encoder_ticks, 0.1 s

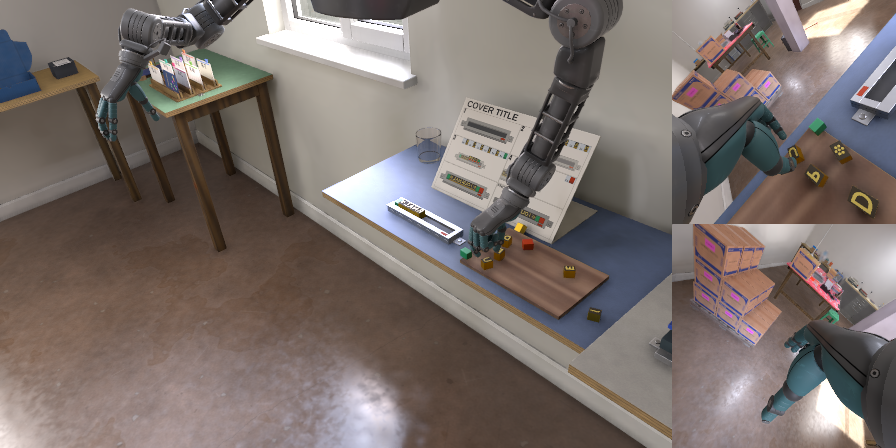R joints 37 46 -37 108 36 -78 39, 583 -254 430, 0 0 -100, 100 0 0, 96, tips 15 -12 123, 21 106 124, 4 106 125, -13 107 122. L joints 2 74 -92 92 -93 -32 149, 126 417 53, 1 2 -100, -87 49 0, 20, tips 15 -23 124, 15 -71 125, 6 -43 74, -10 -40 66. Torso joints 667. Base. Camera 1063 957 891, -54 -63 -56, -68 72 -14
2472,2577,1622,3278,2460,1156,2497,96,15,-12,123,21,106,124,4,106,125,-13,107,122,2066,2894,1004,3091,991,1681,3739,20,15,-23,124,15,-71,125,6,-43,74,-10,-40,66,667,0,0,2048

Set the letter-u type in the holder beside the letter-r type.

2472,2576,1622,3278,2460,1156,2497,96,15,-12,123,21,106,124,4,106,125,-13,107,122,2082,2883,993,3060,915,1698,3803,20,15,-23,124,15,-71,125,6,-43,75,-10,-40,65,667,0,0,2048
